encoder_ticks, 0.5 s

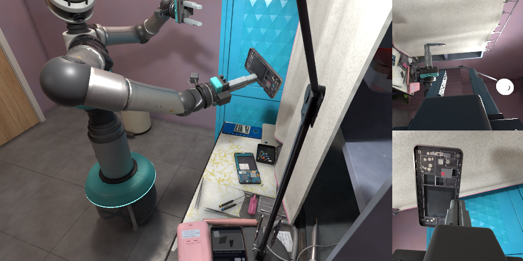R joints 44 110 -70 124 117 38 86, 436 -419 978, 99 1 11, 10 35 -93, 1. L joints 78 27 -54 108 101 -33 79, 389 -154 1114, 10 -99 -1, 0 -1 100, 40. Torso joints 75. Camera 19 -903 1246, 35 72 -60, 90 -44 -1
2545,3305,1256,3461,3374,2478,3030,1,2932,2352,1431,3277,3194,1672,2947,40,75

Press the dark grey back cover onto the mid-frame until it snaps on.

2411,3411,1350,3424,3436,2109,3085,0,2932,2352,1431,3277,3193,1672,2947,40,75
